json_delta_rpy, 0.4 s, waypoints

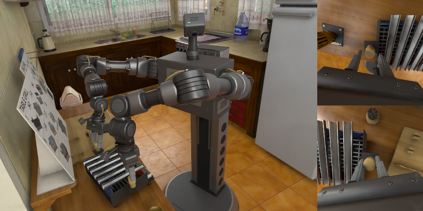R 546 -231 133, 32 6 -95, 17 -98 0, 28. L 590 86 168, 0 0 -100, -34 -94 0, 44. Base. Camera 954 646 785, -62 -64 -45, -68 73 -8

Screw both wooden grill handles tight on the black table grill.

{"right": {"position": {"x": 0.0, "y": 0.7, "z": -3.4}, "rotation": {"roll": -1.6, "pitch": 6.3, "yaw": 5.4}, "grip": 0.39}, "left": {"position": {"x": -1.1, "y": 0.5, "z": -29.6}}}
